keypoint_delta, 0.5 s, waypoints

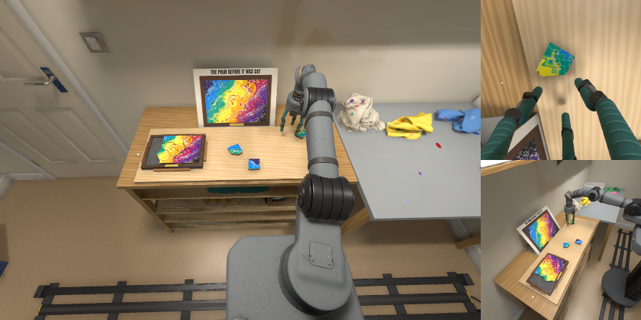R 254 748 725, 0 100 2, 59 2 -81, 70. Base. Camera 814, 0 82 58, 100 0 0

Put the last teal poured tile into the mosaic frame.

R499499500500501499500501499 B500434500
